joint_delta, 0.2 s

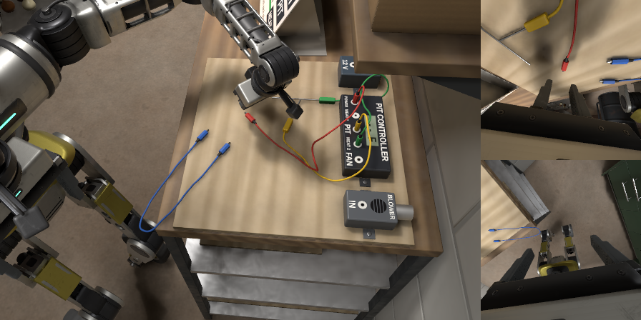R joints 137 34 -97 107 -47 98 -107, 324 -107 1193, 0 0 -100, 0 -100 0, 110. L joints 94 63 -100 95 91 -111 2, 369 397 949, -41 25 -88, -51 -86 -1, 34. Torso joints 409. Base. Camera 667 -175 1667, -28 48 -83, 89 45 -4

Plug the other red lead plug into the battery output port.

L491499499501498507500500 B500500500
